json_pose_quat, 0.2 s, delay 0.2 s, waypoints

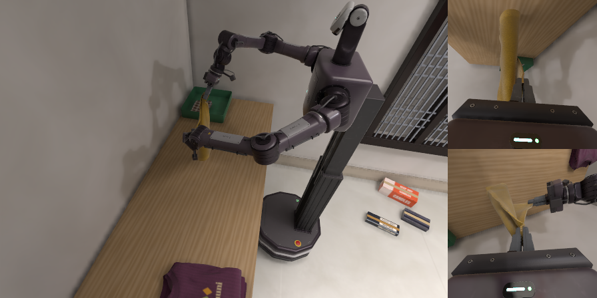R 629 24 508, 32 33 -88, 1 93 36, 3. L 664 135 334, 26 -78 -56, 96 25 9, 3. Base. Camera 338 999 1145, 14 -70 -70, -98 -21 2
{"right": {"position": [0.629, 0.024, 0.508], "rotation": [0.160, 0.037, 0.970, 0.179], "gripper": 0.003}, "left": {"position": [0.664, 0.135, 0.334], "rotation": [0.392, 0.556, 0.687, -0.253], "gripper": 0.003}, "base": [0.000, 0.000, 0.000]}

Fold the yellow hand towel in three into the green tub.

{"right": {"position": [0.624, -0.019, 0.514], "rotation": [0.194, -0.120, 0.967, 0.116], "gripper": 0.000}, "left": {"position": [0.644, 0.127, 0.363], "rotation": [0.371, 0.563, 0.713, -0.191], "gripper": 0.000}}
